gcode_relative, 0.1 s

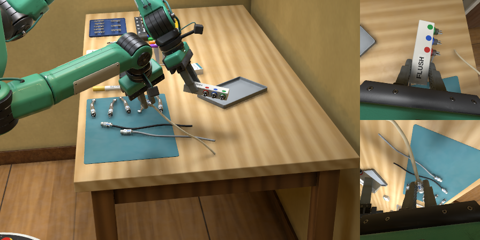R 568 251 154, -16 45 -88, -43 -83 -35, 14. L 617 423 145, 45 15 -88, 32 -95 0, 34. Camera 1433 -958 846, -48 75 -45, 85 52 -3

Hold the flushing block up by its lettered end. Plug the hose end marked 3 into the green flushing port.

T1 G91 G1 X7.1 Y-1.1 Z9.0 A2.7 B-1.6 C-2.6 S0.0
T2 G91 G1 X-2.7 Y-9.1 Z15.5 A-0.4 B1.9 C0.4 S0.3
